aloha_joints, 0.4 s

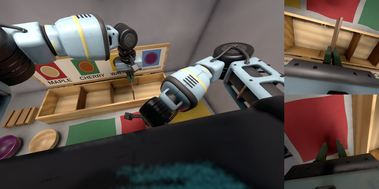R joints 104 23 -105 138 -116 88 28, 289 -74 96, 21 0 -98, 98 0 21, 30. L joints 120 4 -105 76 106 -81 69, 498 -27 185, -4 0 -100, 0 100 0, 5. Torso joints 466. Base. Head -12 55. Camera 145 -16 552, 56 -11 -82, -20 -98 0
[2.092, 0.072, -1.824, 1.325, 1.856, -1.405, 1.200, 0.05, 1.815, 0.405, -1.835, 2.415, -2.030, 1.533, 0.485, 0.27, 0.466, 0.000, 0.000, 0.000, -0.201, 0.967]

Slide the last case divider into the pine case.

[2.091, 0.078, -1.824, 1.329, 1.856, -1.404, 1.198, 0.00, 1.815, 0.398, -1.833, 2.409, -2.027, 1.535, 0.486, 0.27, 0.466, 0.000, -0.021, 0.000, -0.201, 0.967]
